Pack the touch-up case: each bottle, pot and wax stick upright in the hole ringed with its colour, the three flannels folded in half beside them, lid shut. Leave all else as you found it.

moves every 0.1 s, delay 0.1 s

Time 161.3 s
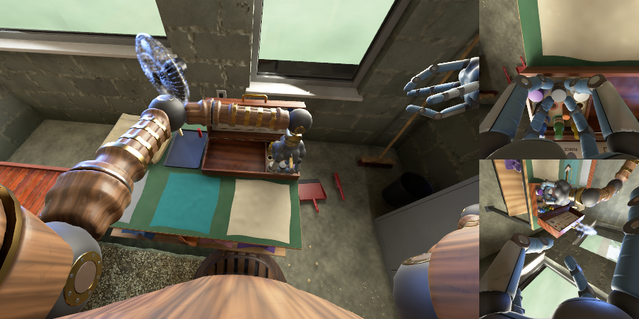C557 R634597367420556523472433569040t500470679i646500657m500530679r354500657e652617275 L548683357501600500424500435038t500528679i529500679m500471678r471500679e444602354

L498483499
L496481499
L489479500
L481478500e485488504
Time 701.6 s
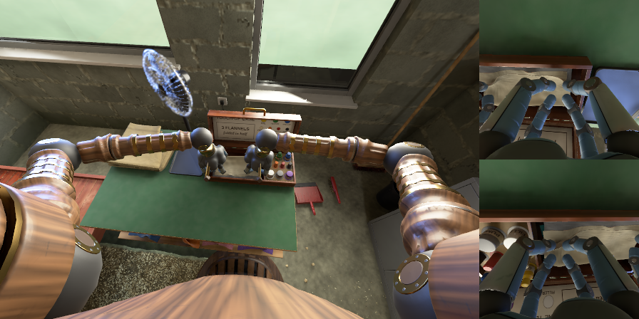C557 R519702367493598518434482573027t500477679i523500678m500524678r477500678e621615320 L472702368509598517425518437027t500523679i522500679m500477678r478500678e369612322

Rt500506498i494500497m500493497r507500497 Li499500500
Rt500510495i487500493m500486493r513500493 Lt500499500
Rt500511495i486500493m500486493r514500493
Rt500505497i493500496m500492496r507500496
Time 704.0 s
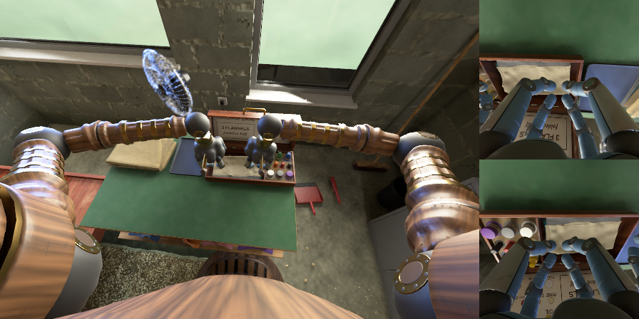C557 R519684363492599513434485574023t500479679i521500679m500521678r479500679e623607323 L472684364509599511425514436023t500521679i522500679m500478679r479500679e367603325

R499489500499500500500 L499489499
R499490499 L499490499e500492504
R499491499 L499491499499500500500
R499493499 L500494499
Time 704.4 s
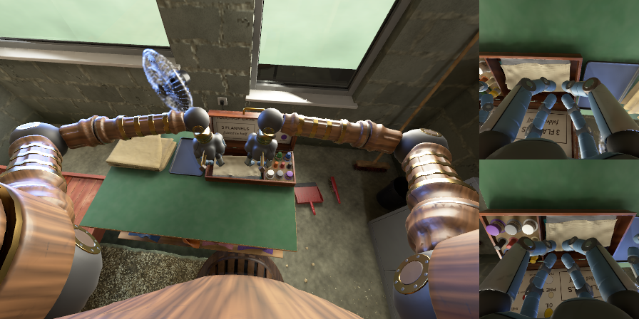C557 R519679363492599512434486574023t500479679i521500679m500521678r479500679e623605324 L472679364509599510425513436023t500521679i522500679m500478679r479500679e366600326

hold
hold
R500499499i501500500 L498498499t500501500r499500500
R499492501t500499500 L494491497t500502500i501500500m500499500r498500500
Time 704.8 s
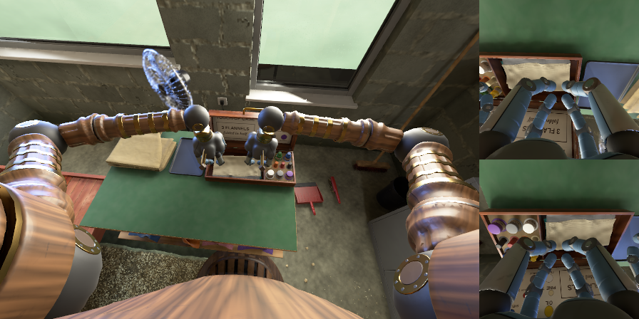C557 R519678363492599512434486574023t500479679i521500679m500521678r479500679e623604324 L472678364509599509425513436023t500521679i522500679m500478679r479500679e367599326

R499485502500500499500m500502501r498500500 L491484494t500503500i503500500m500497500r497500500
R498480504i501500500e496487508 L488480492501500499500t500503500
R498478506501500499500t500498500i502500500m500503500r498500500e497485508 L485478491i503500500m500497500r498500500
R498476507m500502500e497485508 L483476490501500500500t500503500i504500500m500496500r496500500
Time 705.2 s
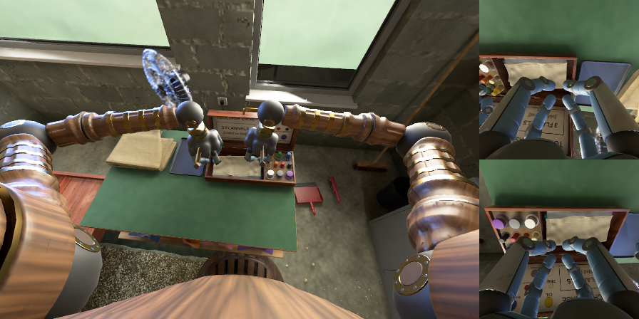C557 R519671365493599512434486574025t500478679i522500679m500522679r477500679e623601326 L468671362510599510425514436029t500524679i524500679m500476679r476500678e363596324

R498475509501500499500t500497500i502500500m500502500r498500500 L483476490501500500500i503500500m500497500
R499475511i502500500m500502500 L482476490501500499500t500505500i505500500m500495500r495500500
R498475512501501499500t500498500i503500500m500503500r497500500 L481476489t500503500i503500500m500497500r497500500
R498475514 L480479488t500506500i506500500m500494500r494500500
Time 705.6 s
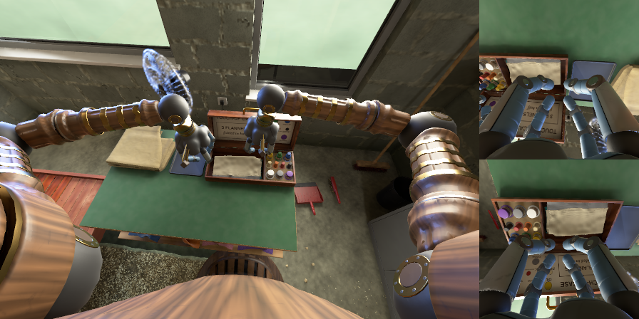C557 R518661370494599513434486574030t500475679i525500679m500525679r476500679e622594329 L460660358510599512425516436037t500528679i528500678m500472679r472500678e355590317

R498476515501500498500t500499500 L480482488501501499500t500502500i503500500m500497500r497500500e484485481
R499476518 L479484488t500506500i507500500m500493500r493500500
R498476520499500499500e491482510 L478485488t500502500i503500501m500497500r497500501
R499476523e490482510 L478486488t500507500i507500501m500493500r493500501
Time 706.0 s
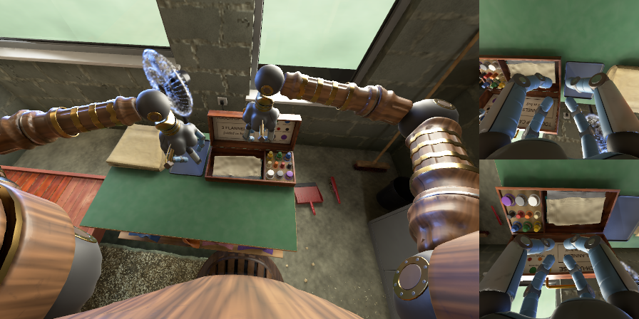C557 R518650378496599514434487574033t500474679i527500679m500527679r474500679e619588333 L451652353511598513425517437047t500534679i534500678m500467679r467500678e347584308

R499476526499500499500e487482511 L478487487500500499500t500503500i502500500m500498500r497500500
R498478527498500499500e486484511 L478487488501500499500t500507500i507500500m500493500r493500500
R498480528499500499500 L479487488t500502500i502500500m500498500r498500500
R499484528499500499500 L479489488t500506500i507500500m500493500r493500500
